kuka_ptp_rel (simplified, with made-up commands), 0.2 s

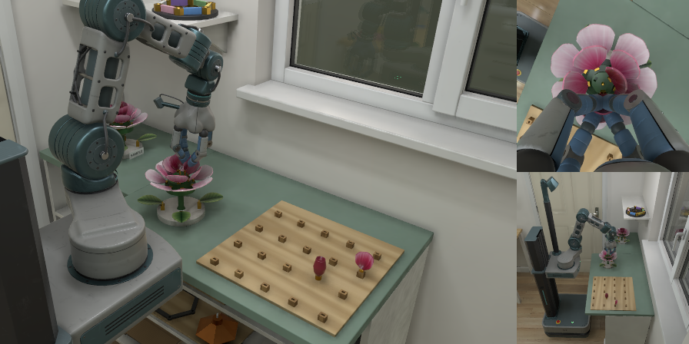R joints -62 68 11 116 -14 57 21, 452 166 176, -8 14 -99, 96 -26 -11, 4, tips 0 -9 157, 9 0 157, 0 14 157, -13 0 157. Torso joints 577. Base. Camera -416 -664 771, 73 51 -47, 59 -81 4

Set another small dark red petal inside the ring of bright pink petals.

PTP_REL {A1 -0.05, A2 -0.05, A3 0.60, A4 0.40, A5 0.35, A6 -0.98, A7 -0.33}
GRIP(0.0)
